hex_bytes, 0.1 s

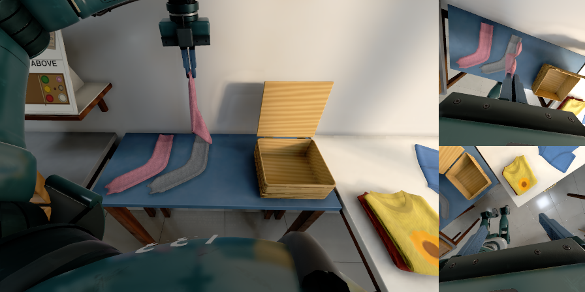R 417 19 115, 0 100 0, 92 0 -39, 110. L -78 206 480, 1 100 0, 100 -1 7, 4. Base. Head 23 46. Camera 532, 0 72 70, 100 0 0

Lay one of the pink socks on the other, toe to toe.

80080080080080080000085A6D68087FA801823FFF800800800800800
